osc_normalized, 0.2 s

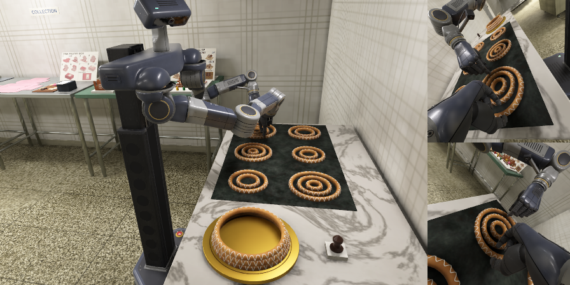R 401 277 38, 0 0 -100, -34 94 0, 12, tips 15 28 125, 15 66 126, 7 43 74, -10 40 66, -21 39 60. L 341 442 39, 0 0 -100, -34 94 0, 13, tips 15 -27 125, 15 -66 125, 6 -43 74, -10 -40 66, -21 -39 59. Base. Camera 458 -1044 617, -21 88 -43, 98 20 -5

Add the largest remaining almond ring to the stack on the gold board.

[0.001, 0.014, -0.003, 0.000, 0.000, 0.000, 0.75, 0.000, 0.000, 0.000, 0.000, 0.000, 0.000, 0.000, 0.000, 0.000, 0.000, 0.000, 0.000, 0.000, 0.000, 0.000, -0.002, 0.013, -0.011, 0.000, 0.000, 0.000, 0.73, 0.000, 0.000, 0.000, 0.000, 0.000, 0.000, 0.000, 0.000, 0.000, 0.000, 0.000, 0.000, 0.000, 0.000, 0.000, 0.000, 0.000, 0.000]
